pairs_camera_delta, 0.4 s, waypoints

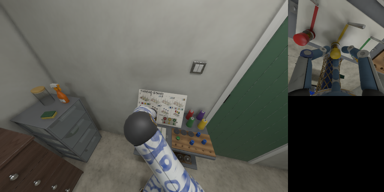R 48 306 761, 1 77 64, 96 16 -21, 36, tips 0 -26 146, 21 13 146, -23 13 147. Base. Camera 785, 0 -76 -65

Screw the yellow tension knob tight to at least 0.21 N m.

position x=+0 y=+0 z=+0 rotation rx=-0.6 ry=-37.8 rz=-31.2 grip=-1 thumb thumb_x=+0 thumb_y=+1 thumb_z=+0 index index_x=+1 index_y=-1 index_z=+0 middle middle_x=+1 middle_y=+0 middle_z=+0 | base forward=+0 left=+0 turn_left=+0.0
